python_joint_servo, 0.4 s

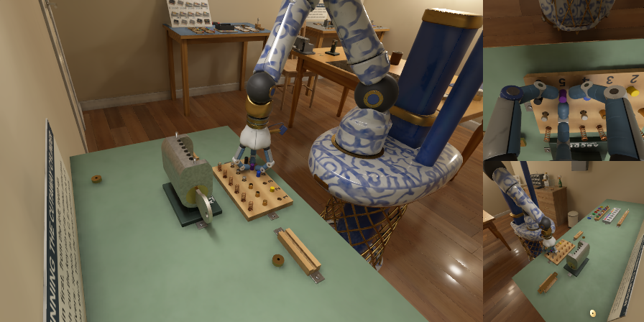R joints 59 32 48 132 -45 35 -34, 378 -103 22, -1 0 -100, 55 84 -1, 18, tips 0 -17 133, 15 9 133, -15 8 133. Torso joints 495. Base. Camera 767 443 514, -44 -69 -58, -87 49 7
arm.servo_j([1.035, 0.559, 0.833, 2.297, -0.778, 0.603, -0.588])
arm.gripper.move(0.018)
arm.move_thumb(0.000, -0.017, 0.133)
arm.move_index(0.015, 0.009, 0.133)
arm.move_middle(-0.015, 0.008, 0.133)
torso.move(0.495)
base.move(0.000, 0.000, 0.000)

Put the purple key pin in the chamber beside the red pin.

arm.servo_j([1.035, 0.558, 0.834, 2.298, -0.778, 0.603, -0.588])
arm.gripper.move(0.003)
arm.move_thumb(0.000, -0.009, 0.133)
arm.move_index(0.009, 0.004, 0.133)
arm.move_middle(-0.007, 0.004, 0.133)
